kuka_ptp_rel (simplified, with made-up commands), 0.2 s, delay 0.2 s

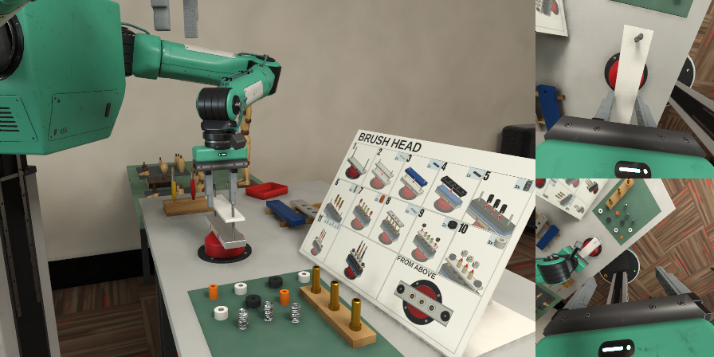R joints 98 38 -59 123 -63 115 -87, 396 -153 453, 0 0 -100, 0 -100 0, 110. L joints 81 31 -102 127 73 -82 37, 391 76 114, 0 0 -100, -87 -49 0, 39. Torso joints 685. Base. Camera 632 -796 381, -15 96 -24, 99 15 -1

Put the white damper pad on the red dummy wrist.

L: PTP_REL {A1 -1.42, A2 -0.02, A3 -1.05, A4 -1.05, A5 -1.91, A6 0.98, A7 -0.41}
L: GRIP(28.9)
